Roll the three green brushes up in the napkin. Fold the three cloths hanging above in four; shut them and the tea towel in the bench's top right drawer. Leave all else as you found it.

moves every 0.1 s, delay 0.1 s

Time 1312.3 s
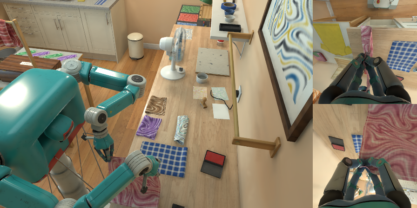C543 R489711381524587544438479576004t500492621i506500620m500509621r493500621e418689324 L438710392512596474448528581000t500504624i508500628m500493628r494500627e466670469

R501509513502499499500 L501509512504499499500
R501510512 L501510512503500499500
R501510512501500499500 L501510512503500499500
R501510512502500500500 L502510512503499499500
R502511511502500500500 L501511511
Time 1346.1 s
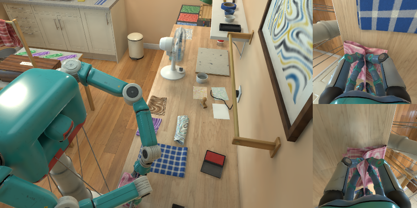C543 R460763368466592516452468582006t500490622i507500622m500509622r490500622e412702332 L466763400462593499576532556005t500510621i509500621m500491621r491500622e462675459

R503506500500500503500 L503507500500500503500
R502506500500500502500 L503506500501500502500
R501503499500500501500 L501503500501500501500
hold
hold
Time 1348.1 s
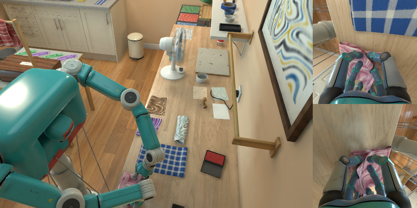C543 R462766368462591516453466581018t500484623i516500623m500515623r485500623e415699338 L468767400459591500575534557019t500516623i516500623m500484623r484500623e460680455

R504498499499500494500m500502500r498500500 L504498499499500495500i502500500
R504498499499500494500t500498500i502500500m500503500r497500500 L503499499499500494500t500502500i503500500m500498500r498500500
R504498499499500495500r498500500 L503498499499500494500i502500500r498500500
R504498500499500495500t500497500i503500500m500503500r498500500 L504498500498500494500t500502500i502500500m500497500r497500500
R504498500499500494500t500498500m500502500r498500500 L504498499498500495500t500502500r498500500
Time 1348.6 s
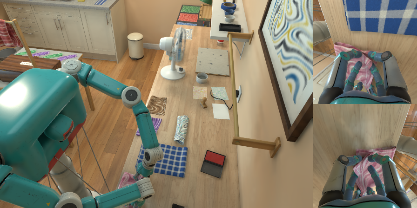C543 R464766368470594515450471582024t500481623i518500623m500519623r481500623e414700335 L470767400467594498578528556024t500519623i519500623m500482623r481500623e461678457

R503499499499500494500t500498500i503500500m500502500r498500500 L504498499499500495500t500503500i502500500m500497500r498500500
R503499499499500494500r498500500 L504498499499500494500t500502500i502500500r498500500e503492498
R504498499499500494500t500498500m500502500r498500500 L504498499499500494500i502500500
R504494499498500493500 L504494500499500493500t500501500
R504490500498500492500i501500500 L504491500498500491500i501500500m500499500r499500500
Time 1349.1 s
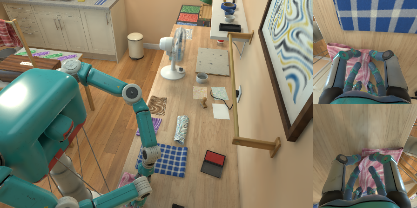C543 R467766367481597513447479582029t500479623i522500623m500521623r479500623e412702331 L473766399477597496580522556030t500522623i521500623m500478623r479500623e462674458

R504488499498500491500r499500500 L504488499498500490500i501500500
R502487499498500491500t500499500i502500500m500501500r498500500 L502487499498500491500t500502500i502500500m500498500r498500500
R498480500498500490500 L498480500498500490500
R495473502498500489500t500498500i502500500m500502500r498500500 L494473502498500489500t500502500i502500500m500498500r498500500
R492469502498500488500 L491468502498500489500e503458502
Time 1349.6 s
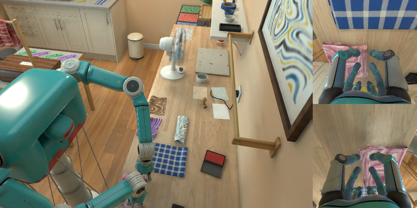C543 R469760367497600509445491583032t500477623i523500623m500523623r477500623e409703324 L475760399494599492583509555033t500524623i523500623m500477623r477500623e465664460

R492471501498500489500 L491470502498500490500
R495480501499500493500 L495481501499500493500
L498493501
hold
hold
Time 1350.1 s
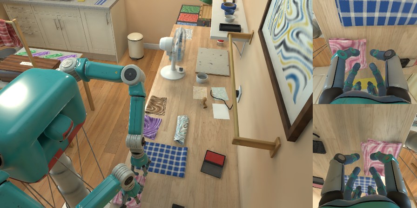C543 R466749367512599507444501583035t500475623i525500623m500524623r475500623e406703317 L473749399509599489584499555036t500525623i524500623m500475623r476500623e466649460

L501500506500500499500t500504500i504500500m500496500r496500500
L502501513500500498500
L503502516500500497500t500506500i507500500m500494500r493500500
L504502516501499497500t500503500i504500500m500497500r496500500
L504502515501499497500t500506500i507500500m500493500r493500500
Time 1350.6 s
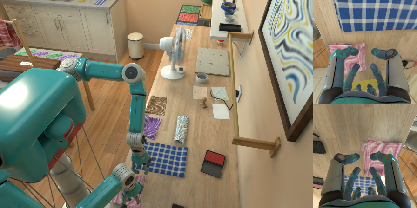C543 R467749367512599507444501583036t500475623i525500623m500524623r475500623e406703317 L474750404511599489584497555044t500529623i528500623m500472624r472500623e466648463

L503501515501500497500t500503500i503500500m500496500r497500500
L503501516500500497500t500507500i507500500m500492500r493500500
L503502516500500497500t500503500i503500500m500497500r497500500
L504502516t500508500i508500500m500492500r492500500e501498508
L503502515501500498500t500503500i504500500m500497500r496500500e500496505
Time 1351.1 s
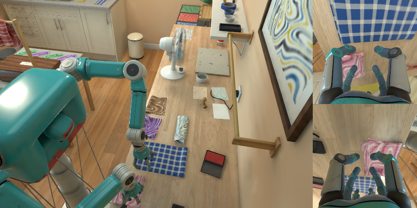C543 R467749367512599507444501583036t500475623i525500623m500524623r475500623e406703317 L476752412516598491583492555059t500537623i536500623m500464624r464500623e467647468

L503502515501500497500t500508500i509500500m500492500r491500500e501499507
L503502516501499497500t500503500i504500500m500496500r496500500e501499508
L504502517500499497500t500508500i508500500m500491500r492500500e501500509
L504502516500500497500t500503500i503500500m500496500r497500500e501501510
L503501515501500497500t500508500i508500500m500491500r492500500
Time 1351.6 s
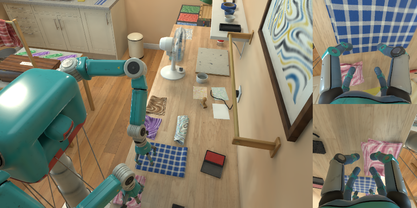C543 R467749367512599507444501583036t500475623i525500623m500524623r475500623e406703317 L479754420521597492582487556075t500545623i544500623m500456624r456500623e467646472

L503502515501500497500t500504500i504500500m500496500r496500500
L503502516501500497500t500508500i509500500m500492500r491500500
L504502516500500497500t500504500i505500500m500496500r495500500
L504502516500500497500t500508500i509500500m500492500r491500500
L503502516501499497500t500503499i503500499m500496499r497500499
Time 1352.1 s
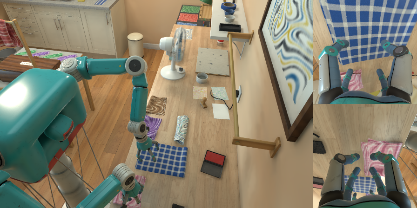C543 R467749367512599507444501583036t500475623i525500623m500524623r475500623e406703317 L481755428526596493581482556094t500554624i554500624m500446624r446500624e468646478

L503502515t500508499i508500499m500492499r492500499
L503502514500500498500
L502505510500500498500i505500500r495500500
L500508504t500501500
L499509500
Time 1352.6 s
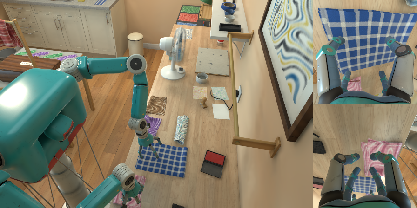C543 R467749367512599507444501583036t500475623i525500623m500524623r475500623e406703317 L483758436530595493580479556112t500563623i563500623m500438623r437500623e468648483

L499509499
L499509500
L499509500
L499506500
L499504500
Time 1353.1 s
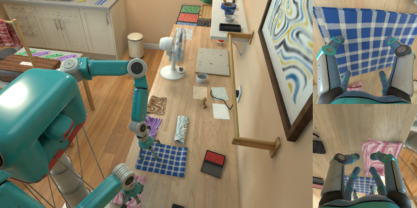C543 R467749367512599507444501583036t500475623i525500623m500524623r475500623e406703317 L483763436530595494580479556112t500563623i563500623m500437623r437500623e468653482

L500502500
L500502501
L499502501
L499502500
L499501500
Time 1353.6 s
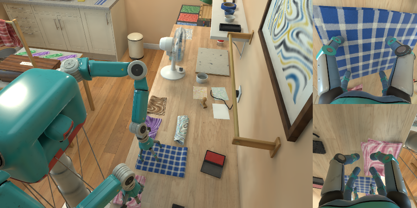C543 R467749367512599507444501583036t500475623i525500623m500524623r475500623e406703317 L483766436530595494580479556112t500563623i563500623m500437623r437500623e468655482

hold
hold
hold
L499500500
L499501500
L499502500
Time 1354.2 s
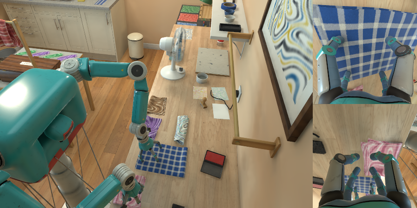C543 R467749367512599507444501583036t500475623i525500623m500524623r475500623e406703317 L483767436530595494580479556112t500563623i563500623m500437623r437500623e468656482

L499501500
hold
Lm500499500
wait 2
L497501501
L495501501
L493501502
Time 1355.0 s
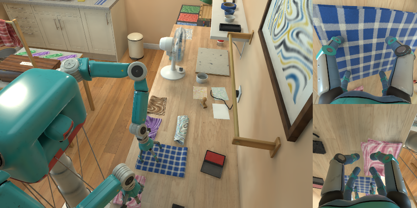C543 R467749367512599507444501583036t500475623i525500623m500524623r475500623e406703317 L483767436530595494580479556112t500563623i563500623m500437623r437500623e468657482

L491501502
L490501503m500498500
L490501503
L490501503
L491501503
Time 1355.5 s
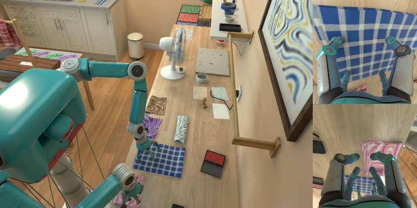C543 R467749367512599507444501583036t500475623i525500623m500524623r475500623e406703317 L479767436530595494580479556113t500563623i562500623m500437623r437500623e468657483

hold
Li502500500
L498502501
hold
L497501501
L494501502i502500500
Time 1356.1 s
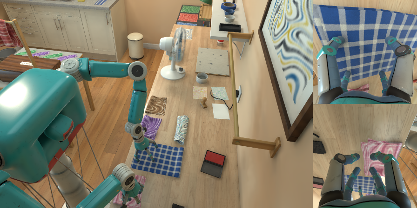C543 R467749367512599507444501583036t500475623i525500623m500524623r475500623e406703317 L477767437530595494580479556113t500563623i562500623m500437623r437500623e468658483

L491502503
L489502504i502500500
L488502504
L488502503
L488502503
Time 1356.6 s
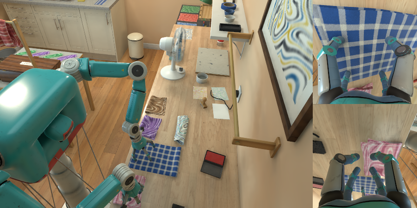C543 R467749367512599507444501583036t500475623i525500623m500524623r475500623e406703317 L473767437530595494580479556113t500563623i563500623m500437623r437500623e468658484

L488502503m500499500
L488502503i503500499e500503499
L488502504e500503500
L488502503e500505502
L489502503
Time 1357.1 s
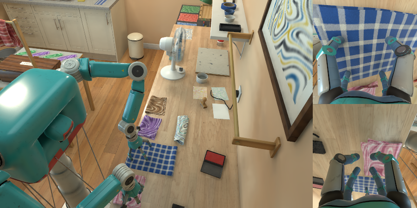C543 R467749367512599507444501583036t500475623i525500623m500524623r475500623e406703317 L468767439530595494580479556113t500563623i563500623m500437623r437500623e468659485

L489502504
L488502504
L489502503
L492502502i502500500
hold
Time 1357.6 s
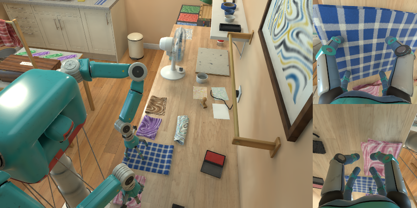C543 R467749367512599507444501583036t500475623i525500623m500524623r475500623e406703317 L463767439529595494580479556113t500563623i564500623m500437623r437500623e468660486

hold
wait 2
L498497502m500498499
L498492502
L499488501500500499500i501500500m500499499
L499485500t500496500i496500500m500505500r505500500
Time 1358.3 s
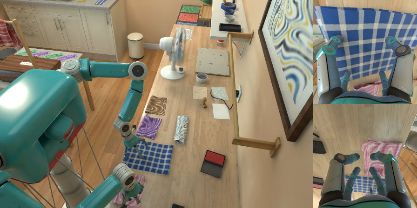C543 R467749367512599507444501583036t500475623i525500623m500524623r475500623e406703317 L462765440529595494580479556114t500563623i565500623m500436623r437500623e468659486

L499482500498501496500t500495500i495500500m500507500
L498479500496501493500t500492500i491500500m500510500r509500500
L498477501494501491500t500491500i487500500m500507500r511500500
L498476501494502491500t500492500i487500500m500509500r508500500
L498477502495502491500t500494500i488500500m500513500r512500500
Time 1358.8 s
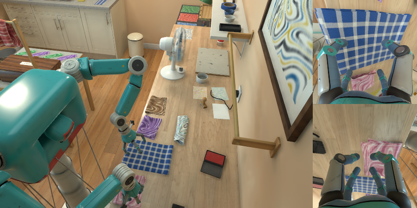C543 R467749367512599507444501583036t500475623i525500623m500524623r475500623e406703317 L462755440539591487579474556094t500553623i553500623m500446623r448500623e467655491

L498479501495501492500t500495500i495500500r505500500
L498487500497501495500t500495500i495500500m500506500r505500500
Lt500493500i496500500m500503500r504500500
L499498500t500501501i493500500m500506500r507500500
Lt500490499i478500496m500521496r522500496
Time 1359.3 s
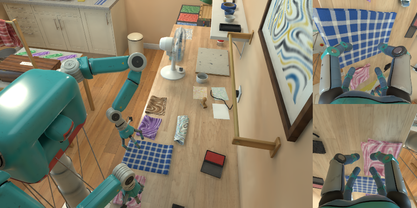C543 R467749367512599507444501583036t500475623i525500623m500524623r475500623e406703317 L462748440547586481577470556074t500544623i543500623m500457623r456500623e466653495

Lt500496500i495500500m500505500r505500500
L499499501t500498500i505500501m500495501r495500501 B500500496
B499500489
Lm500493501 B498500480
B497499471
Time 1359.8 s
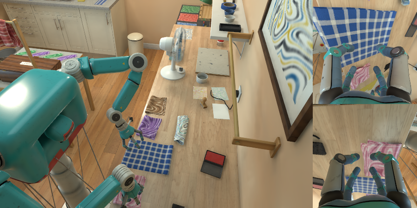C543 R466749366512599506446501584036t500475623i525500623m500524623r475500623e405703317 L462748439546586481578470555067t500541623i540500623m500460623r460500623e467653494

R498498499 B496499464
R499499499500501500500 L499499499 B495497458
B495496450
R500499500 B494495442
B493494436
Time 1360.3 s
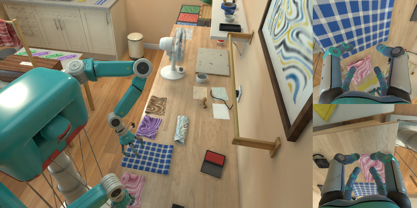C543 R456749353513599504459501591036t500475623i525500623m500524623r475500623e390704314 L463748426543586474585470543070t500542623i541500623m500459623r458500624e475653482

B493492429
R499499500 L500498500 B493490421
B493488415
R499499499 L500499499 B493486409
B493484406
